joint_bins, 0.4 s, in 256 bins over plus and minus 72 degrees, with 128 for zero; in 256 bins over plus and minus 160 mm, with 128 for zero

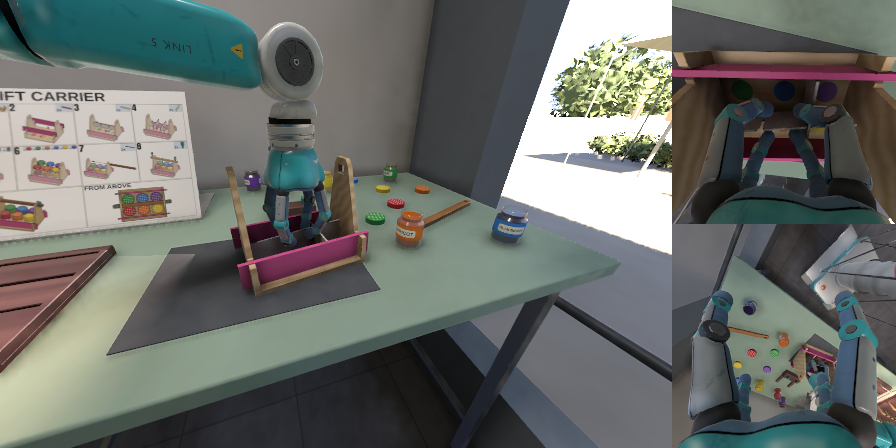R joints 124 87 -92 113 -56 98 141, 363 -317 317, 0 0 -100, 0 100 0, 126, tips 0 -73 123, 72 0 123, 0 72 123, -72 0 123. L joints 86 19 -78 73 -94 84 46, 483 4 29, 0 1 -100, 91 -41 0, 35, tips 0 23 123, 25 0 123, 0 -25 123, -17 0 121. Torso joints 395. Base. Head -8 27. Camera 168 -12 199, 88 -12 -46, -14 -99 0

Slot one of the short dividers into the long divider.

128 128 128 128 128 128 128 255 128 128 128 128 128 128 128 128 128 128 128 128 128 128 128 128 128 128 128 70 128 128 128 126 128 128 128 130 128 124 128 129 128 128 128 128 128 128
